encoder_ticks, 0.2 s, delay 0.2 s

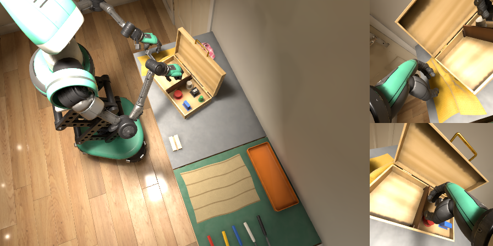R joints 32 24 -22 120 22 -96 23, 506 -135 126, 0 0 -100, 98 17 0, 31, tips 15 23 124, 24 70 125, 6 68 125, -10 40 66, -21 39 60. L joints 64 47 -70 127 33 -88 73, 457 93 98, 0 -1 -100, -100 -1 0, 33, tips 15 -22 125, 24 -70 126, 6 -70 125, -10 -41 66, -22 -39 59. Torso joints 231. Base. Camera 311 -826 1230, 13 35 -93, 94 -34 0
2418,2318,1793,3415,2297,961,2312,31,15,23,124,24,70,125,6,68,125,-10,40,66,-21,39,60,2773,2581,1255,3495,2419,1050,2881,33,15,-22,125,24,-70,126,6,-70,125,-10,-41,66,-22,-39,59,231,0,0,2048

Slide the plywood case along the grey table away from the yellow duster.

2258,2444,1973,3470,2457,1052,2177,26,15,27,124,23,66,125,6,68,125,-10,40,66,-21,39,59,2787,2342,1193,3455,2344,804,3086,22,15,-30,123,23,-64,125,6,-65,125,-10,-41,66,-21,-39,59,231,0,0,2048
